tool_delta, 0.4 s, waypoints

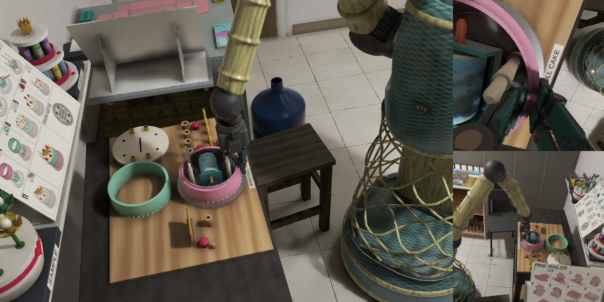R -84 1042 1021, 2 100 0, 99 -2 16, 14. Camera 1104, -8 69 72, 99 11 0

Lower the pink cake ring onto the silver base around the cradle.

R500500500500500500511
